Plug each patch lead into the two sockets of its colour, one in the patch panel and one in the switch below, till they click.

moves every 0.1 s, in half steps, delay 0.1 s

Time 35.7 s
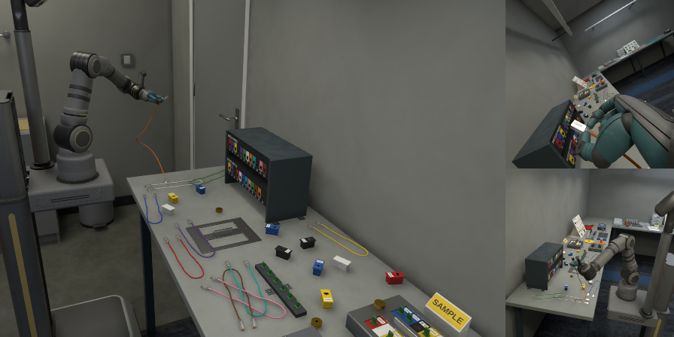C521 R409582666596523514513503401002t515528591i515548592m506538553e348547614

R465344459507456468500t502512494i503489493
R468354461508460471500t502513493i503487492
R472370466508464474500t502515492i503486491
R479398474508472478500t502514492i503487491
R486428481506480485500t502515492i503486491
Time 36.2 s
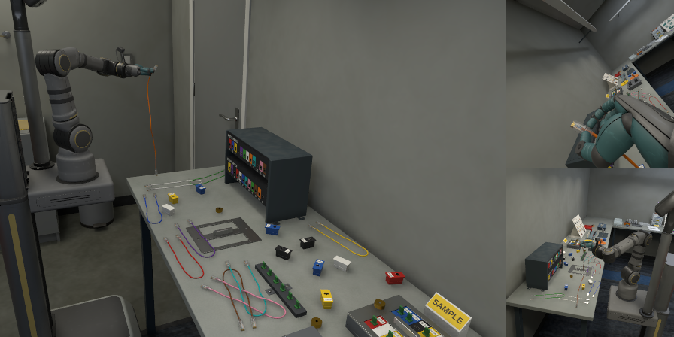C521 R402553660591503541541502409002t515529591i515548592m506538553e334546589

R495458489t501511494i502489493
R499480494t501507497i501493496
R501494498501498498500
hold
R503500499
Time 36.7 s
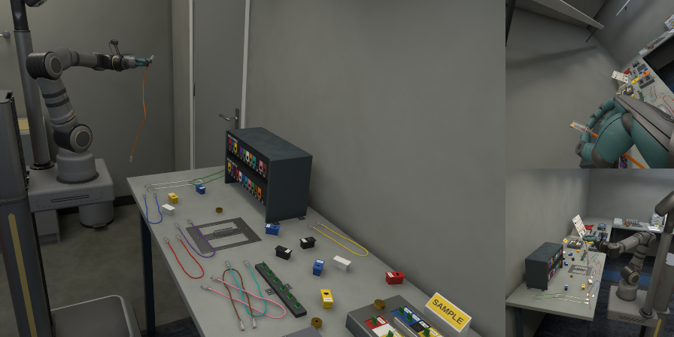C521 R401548659589498545545502411002t515528591i515548592m506538553e331547585

hold
hold
hold
hold
hold
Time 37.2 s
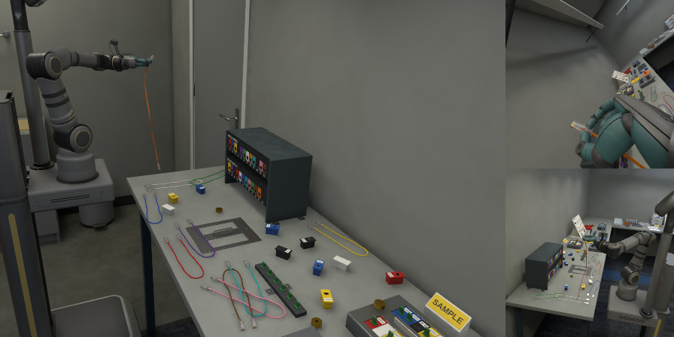C521 R401548659589498545545502411002t515528591i515548592m506538553e331547585

hold
hold
hold
hold
hold
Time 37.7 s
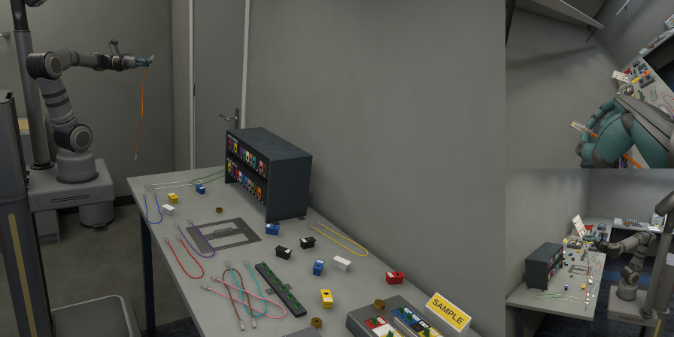C521 R401548659589498545545502411002t515528591i515548592m506538553e331547585

hold
hold
hold
hold
hold
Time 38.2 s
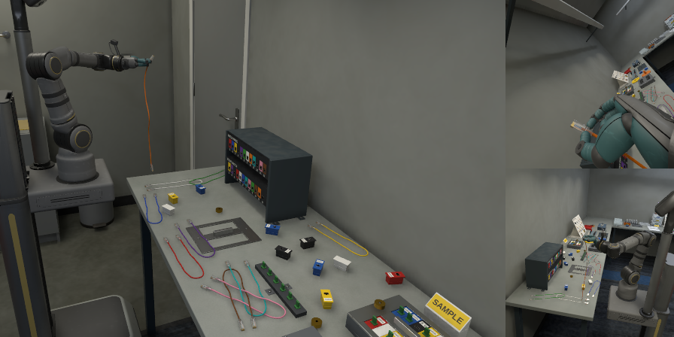C521 R401548659589498545545502411002t515528591i515548592m506538553e331547585

hold
hold
hold
hold
hold
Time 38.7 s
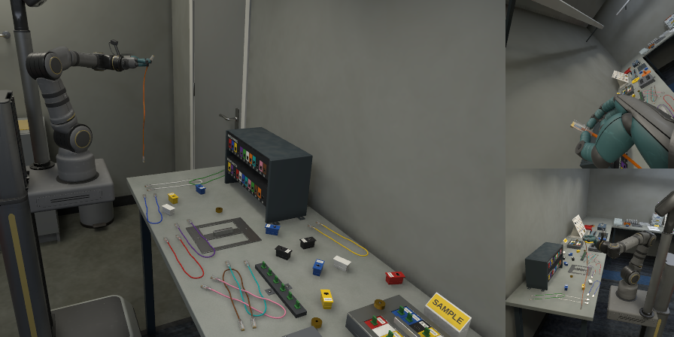C521 R401548659589498545545502411002t515528591i515548592m506538553e331547585

hold
hold
hold
hold
hold
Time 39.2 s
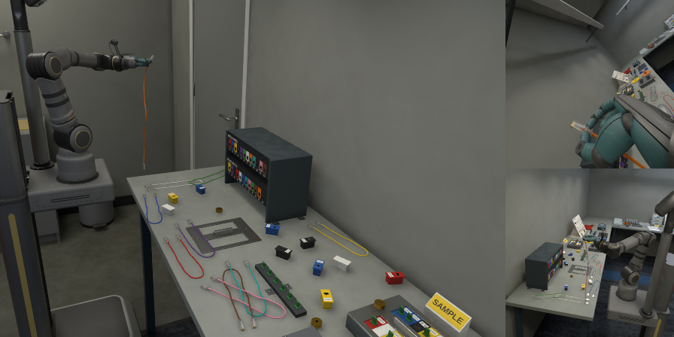C521 R401548659589498545545502411002t515528591i515548592m506538553e331547585

hold
hold
hold
hold
hold
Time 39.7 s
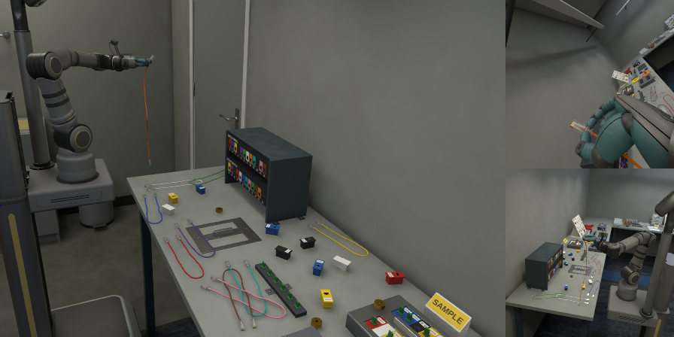C521 R401548659589498545545502411002t515528591i515548592m506538553e331547585

hold
hold
hold
hold
hold
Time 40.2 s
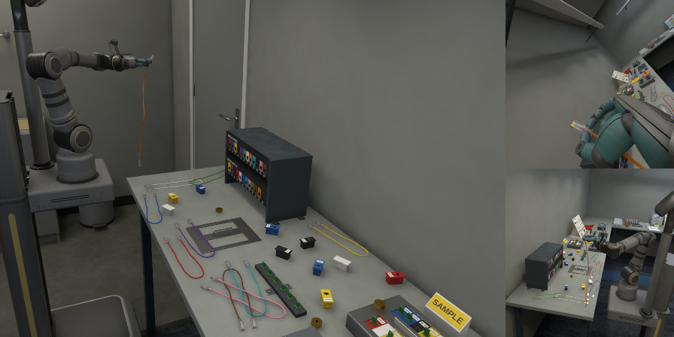C521 R401548659589498545545502411002t515528591i515548592m506538553e331547585

hold
hold
hold
hold
hold
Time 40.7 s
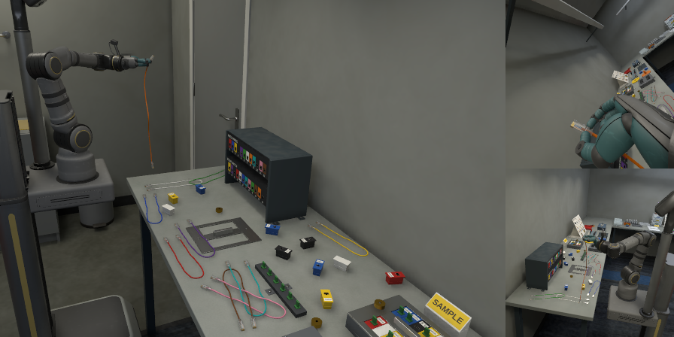C521 R401548659589498545545502411002t515528591i515548592m506538553e331547585

hold
hold
hold
hold
hold
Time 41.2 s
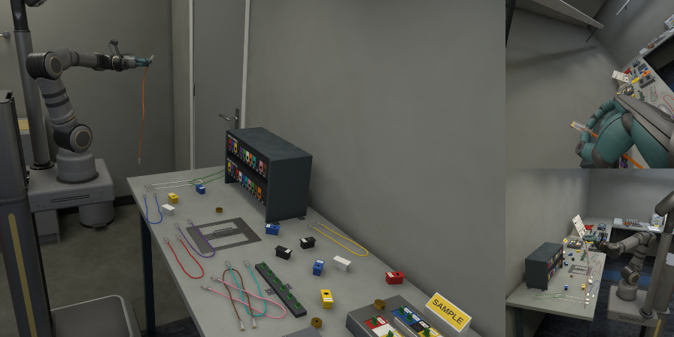C521 R401548659589498545545502411002t515528591i515548592m506538553e331547585

hold
hold
hold
hold
R523500477499500502500
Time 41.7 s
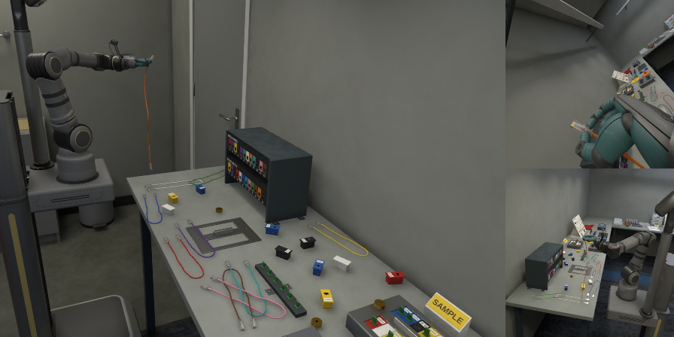C521 R401548659589498545545502411002t515528591i515548592m506538553e331547585

R543502455
R564502428
R577504412498500503500
R590504397
R600504387497500505500
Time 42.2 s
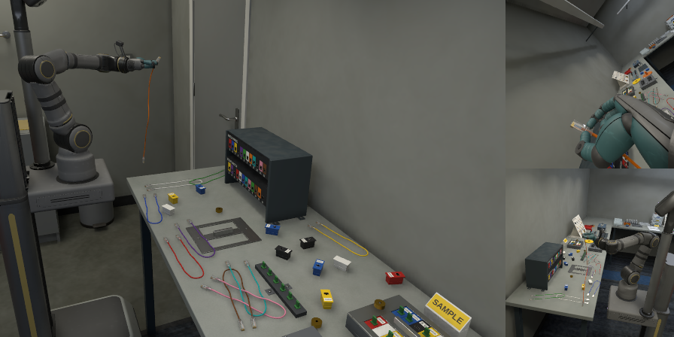C521 R413548646589500546546502411002t515528591i515548592m506538553e327550577

R610506374t502508496i502492494
R618506367497502505500t502510495i502490493e483518469
R623508359t502512494i502489492e490512479
R628506355497502505500t502513493i502487491e501504491
R625506357t502515492i502486490e509496504
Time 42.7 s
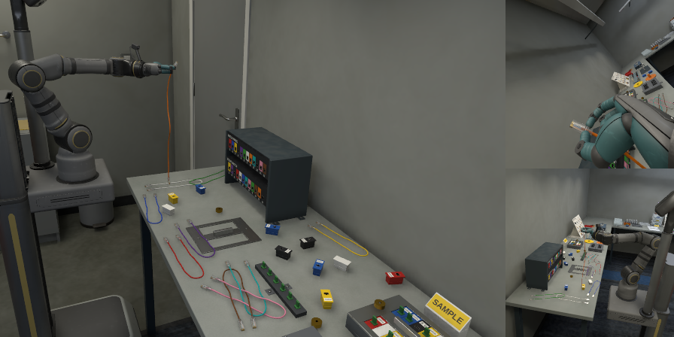C521 R434549622589503545545501411002t516528590i518548591m506538553e324554571

R616506366497500505500i501485490e520488514
R603506382e526484518
R590504397496502502500i503486490e533482523
R576502414e536482522
R562506431497502501500
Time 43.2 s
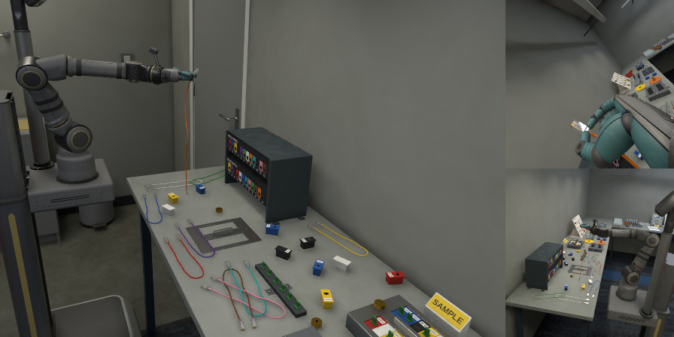C521 R457550596589506545545500411002t516528591i515548592m506538553e329551574

R544526453
R527554468
R519588472t502512494i502489493
R517610465t501507497i501493496e528512463
R519624448t502507497e536520447
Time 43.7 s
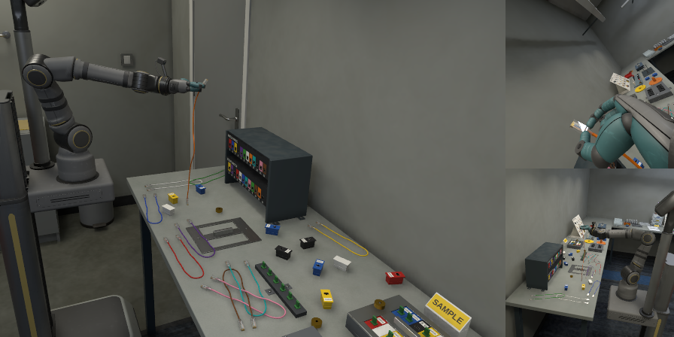C521 R463562587589507544544500410002t516528591i516548592m506538553e334550573

R521630434501500503500t502508496i501491494e542530435
R521630427498504506500t502510495i502490494
R520632431498508511500t501512494i502489493
R519634440495518518500t501513493i503488492
R517638451494528527500t502515492i503486491
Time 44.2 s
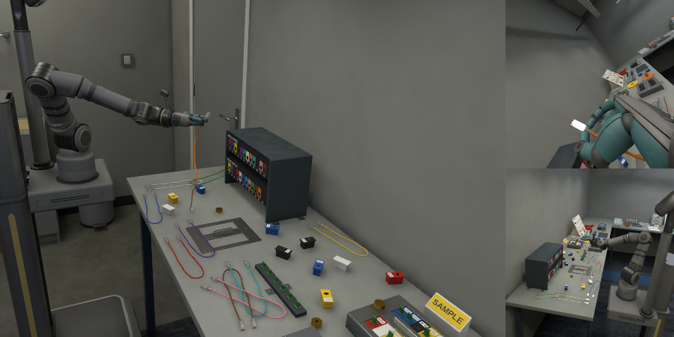C521 R467589574591511541541501409002t516528591i517548592m506538553e343556562

R514642459491540535500t502515491i502485489e586490534
R512644465489546541500i504486490e597502525
R512638469488546543500e601520509
R511626474489542541500e597534496
R508602481492534533500e581536492
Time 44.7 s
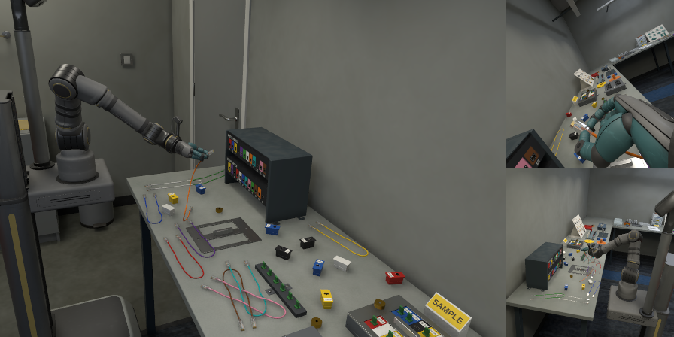C521 R470617566593535513514502401002t516528591i515548591m506538553e362557565

R506574487494524523500
R503542495497514515500
Rt501512494i502489493
R500506500t500507497i501493496
Ri501493496
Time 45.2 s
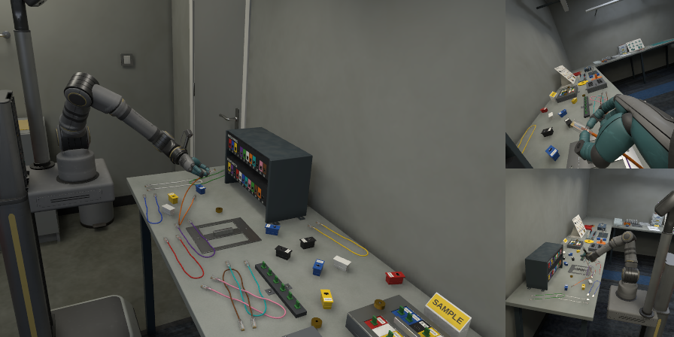C521 R470627564589546503503500400002t516528591i517548592m506538553e369561564

hold
hold
hold
hold
hold
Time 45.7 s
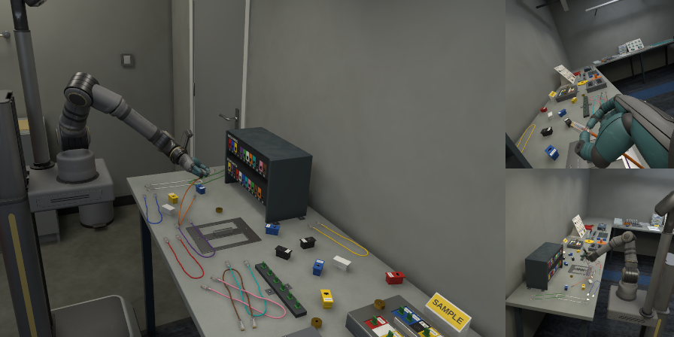C521 R470627564589546503503500400002t516528591i515548592m506538553e369561564

hold
hold
R512514511495494507500
R522530520493486514500
R536550532487476525500
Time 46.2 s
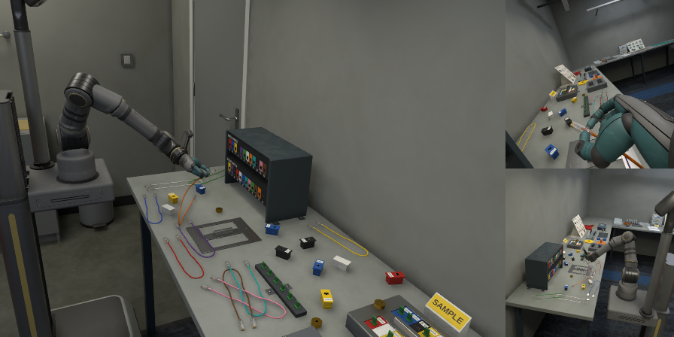C521 R471629565587548504505499400002t516528591i515548592m506538553e371562564

R545564541486470531500
R552574548482466536500
R556580553480462540500i502492495
R561584556481460542500t501509495i502491494
R560586558479460544500t501511494i502490493e563564504
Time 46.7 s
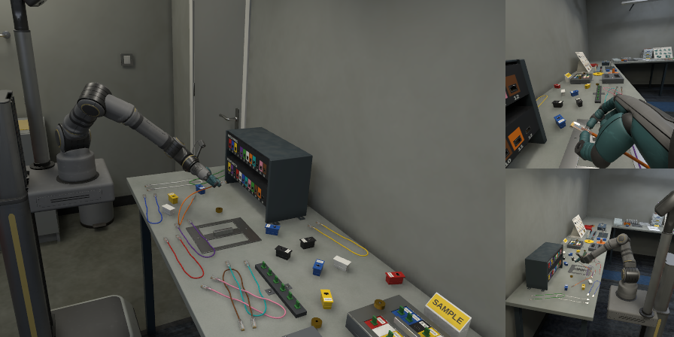C521 R480643573573567514527492404002t516528591i516548592m506538553e379568564

R560584558481460542500t501513493i502488492e562576499
R556582556482462541500t501514492i502487491e560580505
R556582553480462540500t502515492i502485490
R554582552481462538500
R546578546485468533500i503486490
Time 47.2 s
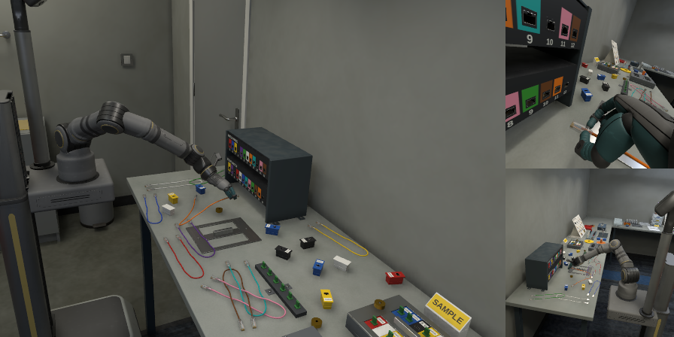C521 R492662586542589520556492418002t516528591i515548591m506538553e394586567

R537570538487474525500t501516491
R523558523491484516500
R513546513t501514492i503487491
R505532503498496503500t501509495i502491494
R502520501t500507497i501493496
